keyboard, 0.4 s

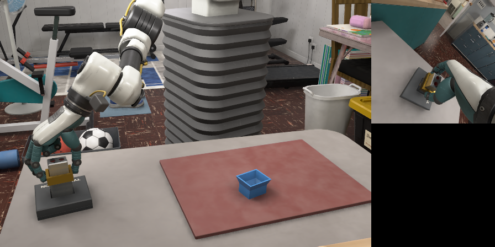R -268 412 673, 0 100 -1, -92 0 -38, 47, tips 15 15 124, 24 77 125, 6 77 125, -10 43 56, -22 42 51. Base. Camera 487, 0 41 91, 100 0 0

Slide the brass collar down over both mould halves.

> z23 thumb 0 -22 1 index 0 18 1 middle 0 18 1 ring 0 -2 4 little 0 -1 4
